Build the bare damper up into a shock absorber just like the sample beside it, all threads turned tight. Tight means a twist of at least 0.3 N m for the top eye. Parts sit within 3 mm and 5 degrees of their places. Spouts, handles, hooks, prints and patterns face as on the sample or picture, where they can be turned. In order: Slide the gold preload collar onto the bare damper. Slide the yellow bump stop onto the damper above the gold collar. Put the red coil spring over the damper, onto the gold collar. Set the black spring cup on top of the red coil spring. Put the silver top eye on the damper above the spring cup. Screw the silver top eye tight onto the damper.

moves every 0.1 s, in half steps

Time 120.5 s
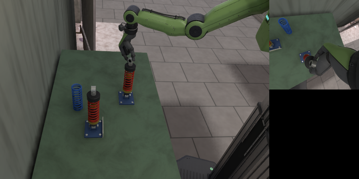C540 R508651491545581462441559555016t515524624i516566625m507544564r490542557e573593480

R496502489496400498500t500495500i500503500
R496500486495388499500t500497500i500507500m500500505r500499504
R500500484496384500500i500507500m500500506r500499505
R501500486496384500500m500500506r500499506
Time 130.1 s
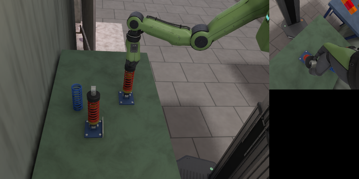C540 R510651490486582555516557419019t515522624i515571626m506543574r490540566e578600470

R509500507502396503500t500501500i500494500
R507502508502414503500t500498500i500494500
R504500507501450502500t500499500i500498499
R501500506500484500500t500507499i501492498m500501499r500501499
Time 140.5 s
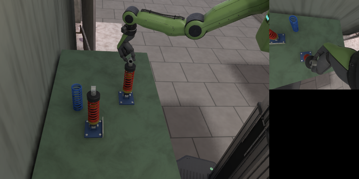C540 R508651490550581469433559546009t509531624i517566625m507544566r490541558e573593480

R508500509501534497500t513534485m500501497r500501498
hold
hold
Rt514533485r500502499
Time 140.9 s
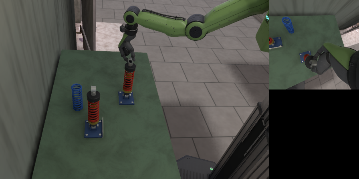C540 R508651490545581463441558555009t510531624i518566625m507545563r490542556e574594480

R506502506501504497500
R506502506501516497500t515534484
R507500508501528497500
R509500507501534497500
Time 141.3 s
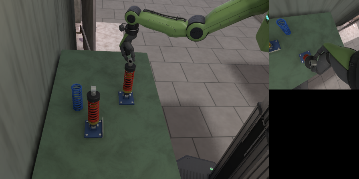C540 R509651491538582457448558563009t511531624i518565625m507545563r490543555e575595480

R508502505501534497500t515534484
R508502505501522497500
Rt516534484
hold
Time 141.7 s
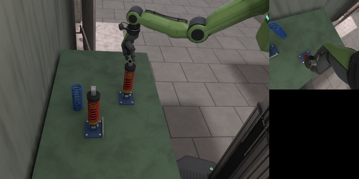C540 R509651491532582453456557570009t511531624i518565625m507545563r490543555e577597480

hold
R506500503501524497500t516534484i502473489
R506500503501544497500
R506500503499534498500t517534484
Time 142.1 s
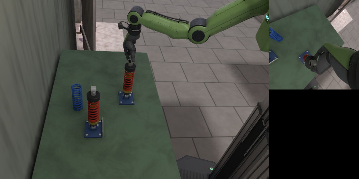C540 R509651491523582448470557577009t511531624i517566625m507545563r490543555e578598480

hold
Rt519535483
hold
R504500502501504497500
R506500503499520498500
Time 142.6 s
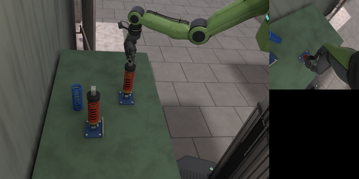C540 R509651491521582448472557577009t511531624i518566625m507545563r490543555e579599480

R506500503499532498500
R505500501499524498500
hold
hold
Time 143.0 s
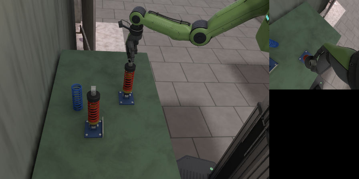C540 R509651491513583445483556581009t511531624i518566625m507545563r490543555e580600480

R505500501499520498500
R508500502499534498500
R506500503499526498500
R505502501
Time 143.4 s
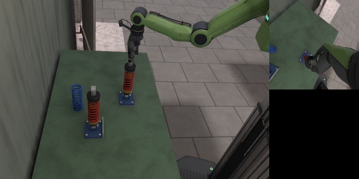C540 R509651491504583444494556583009t510531624i518566625m507545563r490543555e582602480

hold
hold
Rt512518494i500484495
Rt500501500i500500501
Rt500499500i500502500
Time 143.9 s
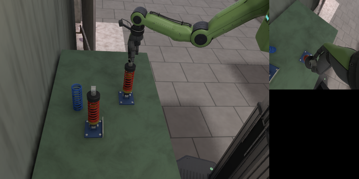C540 R509651491503583444495556583010t509530624i519566625m507545563r490543555e582602480

Rt501497500i500503500
Rt501497500i500503500
Rt502491500i499507500m500499503r500499502
Rt504492500i498506500m500500506r500499505
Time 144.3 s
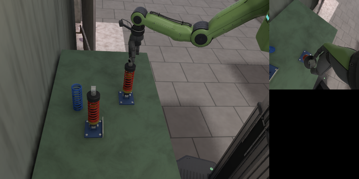C540 R510652491504583444497556583020t510523624i518573625m507544565r490543557e582602480

Rt504495500i497502500m500499507r500499505
Rt503499500m500500506r500499505
R500498500m500500505r500499505
Rt501500501i499499500r500499504
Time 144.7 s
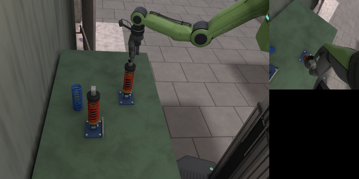C540 R510651491504583444497556583023t514520624i516573625m507544573r490541564e582601480

Rm500500502r500499503
Rt501500500
Rt501500500
hold
R497500499499484498500
R493500500499456498500
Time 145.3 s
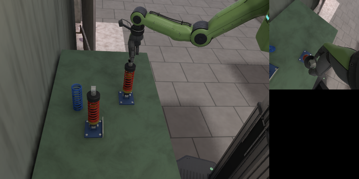C540 R510651491507582444493557582023t515520624i515573625m507544574r490540566e581601480

R487500498498430497500t500503500i500497500
R486500496498414497500t501508499i501492499m500500499r500500499
R490500494496420498500t500505500i500495500m500500501r500500501
R494500494497440499500t500504500i500496500r500500501
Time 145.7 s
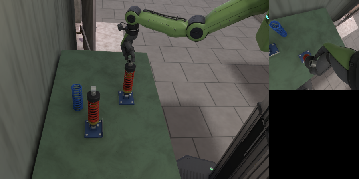C540 R508651491538581455452559565015t516526624i516568625m507543573r490540565e575595480

R497500495497462499500t499503500i499502500
Rt500504500
R500500500500498500500t500502500i501497500
R500500500t501516495i503480495m500500498r500500498
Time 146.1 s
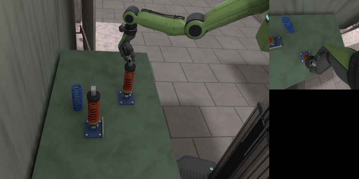C540 R508651490546580462442559555014t515527624i515570625m507544575r490540566e573593480

Rt503530488i505467487m500500497r500500497
R500500500500502500500t505539481i507462480m500500497r500500497
R503500501500512500500i506464481m500500497r500500497
R503500501500532500500t504539481i505463481m500500497r500500497
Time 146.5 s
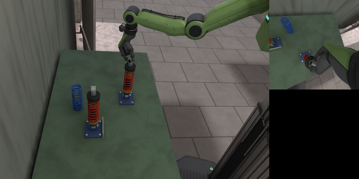C540 R508651491543581461443559558010t515529624i516564625m507544571r490541563e574594480

R506502503502546499500i506464482m500500497r500500497
R509502504502552499500t507539481m500500497r500500497
R512502505500552500500
R513502502500552500500t510540480m500500497r500501497
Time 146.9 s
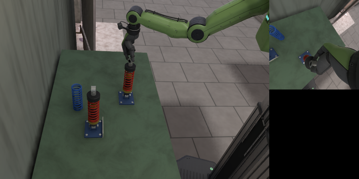C540 R508651491525582449466557575009t510529624i517563624m507544567r490541559e578598480

R513502502499552498500
R514502501499552498500t514540480m500500497
R513502499499540498500t516539481m500501498r500501499
R513502499498520497500
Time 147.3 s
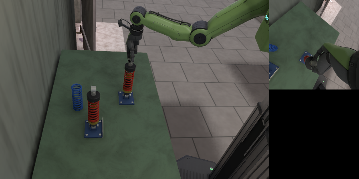C540 R508651491506583445490556582008t506530623i518563625m507544564r490542557e581601480

Rt519539481m500501499r499501499
hold
Rt521539480
R511502498498512497500
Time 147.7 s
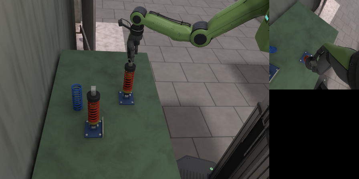C540 R508651491504583444493556583008t506530623i519563625m507545563r489543556e582601480

R513502499498526497500
R513502499498526497500t523540479i504466482
R512502497497516495500
hold
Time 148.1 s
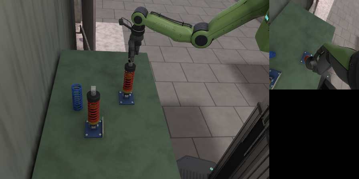C540 R508651491495583444504556583008t505531623i519563625m507545563r489543556e583603479

hold
R509502499499492494500t518531488i502471486
R507502500499482494500t508511498i500490497
R504502500498478492500t500499500i500501500
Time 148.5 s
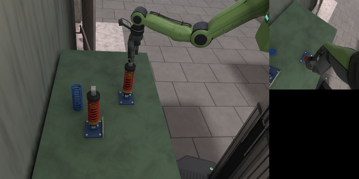C540 R508651491500583444498556583009t505530623i519562625m507545563r489543556e582602480

R503500501498478492500t500498499i501503500
R503490501500486496500t499498499i500504500
R502476503t500497499i500504500
R498450508t504487501i498514501m500499505r500498504
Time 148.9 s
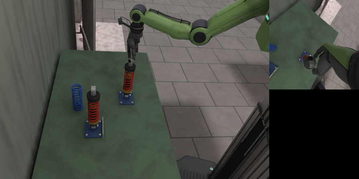C540 R509648492508583444491556582016t505526622i520569625m507545563r489543556e580600480

R492428510502502499500t507484502i496521500m500498507r501497506
R479416512t508487502i496516500m500498507r501498507
R466414518500502500500i498504500m499500506r500500506
R453426518501502502500t503498500i499496500
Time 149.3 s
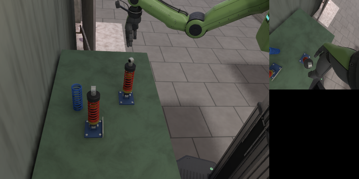C540 R504630496507583445492556583038t513511624i516585626m506543572r490540564e574593483

R449444516499502503500t502500500m500501503r500500502
R459462510
R476476507
R490488503
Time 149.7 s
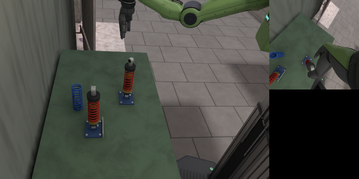C540 R496623497506583444492556582037t515511624i515582626m506544574r490540566e566583485

hold
hold
hold
hold
R500502500
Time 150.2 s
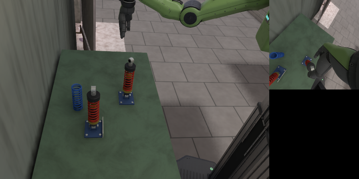C540 R496622498506583444492556583037t515511624i515582626m506544574r490540566e566582485

R498502501
hold
hold
hold
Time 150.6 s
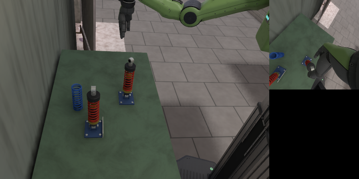C540 R496623498506583444492556582037t515511624i515582626m506544574r490540566e566582485

hold
hold
hold
hold
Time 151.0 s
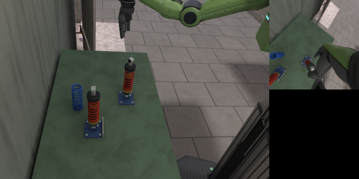C540 R496622498506583444492556583037t515511624i515582626m506544574r490540566e566582485

hold
hold
hold
hold
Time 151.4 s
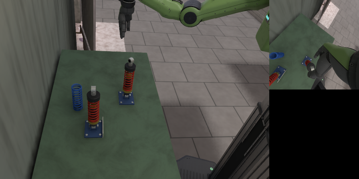C540 R496623498506583444492556583037t515511624i515582626m506544574r490540566e566582485

done
